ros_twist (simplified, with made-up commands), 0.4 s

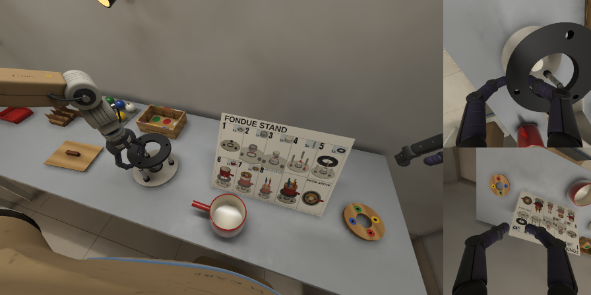R 388 -240 1193, 24 0 -97, -33 94 -8, 27, tips 0 -22 146, 0 22 147. L 356 454 907, 7 -2 -100, 96 -27 7, 30, tips 0 23 146, 0 -24 145. Base. Camera 89 28 1463, 60 21 -77, 34 -94 0

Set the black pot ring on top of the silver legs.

right_twist: {linear: {x: 0.000, y: 0.000, z: 0.000}, angular: {x: 0.00, y: 0.00, z: 0.00}}
right_gripper: {position: 0.027}
right_thumb: {thumb_x: 0.000, thumb_y: 0.000, thumb_z: 0.000}
right_index: {index_x: 0.000, index_y: 0.000, index_z: 0.000}
left_twist: {linear: {x: -0.013, y: 0.009, z: 0.000}, angular: {x: 0.00, y: 0.00, z: 0.00}}
left_gripper: {position: 0.015}
left_thumb: {thumb_x: 0.000, thumb_y: 0.000, thumb_z: 0.000}
left_index: {index_x: 0.000, index_y: 0.000, index_z: 0.000}
cmd_vel: {linear: {x: 0.000, y: 0.000}, angular: {z: 0.000}}
